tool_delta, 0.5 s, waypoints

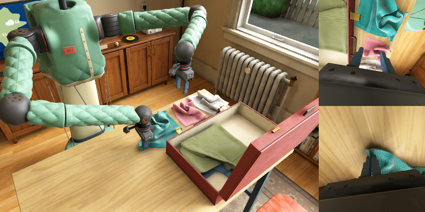R -69 912 807, 0 100 1, -50 0 87, 4. L 119 676 978, 1 100 0, -56 0 83, 47. Base. Camera 939, 0 63 78, 100 -1 0

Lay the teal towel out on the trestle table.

R558498500500501498496 L556497533500500500500
